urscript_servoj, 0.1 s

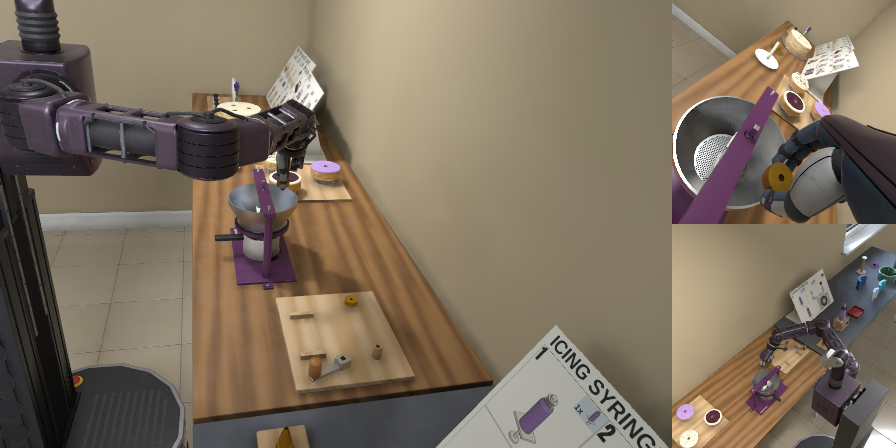R joints 92 32 -95 91 111 -54 -33, 503 1 231, -1 0 -100, 10 99 0, 23, tips 13 20 104, 20 56 105, 5 56 105, -8 36 47, -19 35 43. Torso joints 688. Base. Camera 364 -1036 707, 22 85 -48, 97 -20 10
servoj([1.6118, 0.5604, -1.6655, 1.5844, 1.9435, -0.9379, -0.5677])
rq_move(182)
set_thumb([0.013, 0.020, 0.104])
set_index([0.020, 0.056, 0.105])
set_middle([0.005, 0.056, 0.105])
set_ring([-0.008, 0.036, 0.047])
set_little([-0.019, 0.035, 0.043])
set_torso([0.688])
set_base([0.000, 0.000, 0.0000])

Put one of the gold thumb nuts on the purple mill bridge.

servoj([1.6309, 0.4207, -1.6547, 1.5230, 2.0005, -0.9752, -0.6318])
rq_move(230)
set_thumb([0.013, 0.029, 0.102])
set_index([0.019, 0.051, 0.104])
set_middle([0.005, 0.052, 0.103])
set_ring([-0.008, 0.037, 0.047])
set_little([-0.018, 0.034, 0.043])
set_torso([0.687])
set_base([0.000, 0.000, -0.0002])
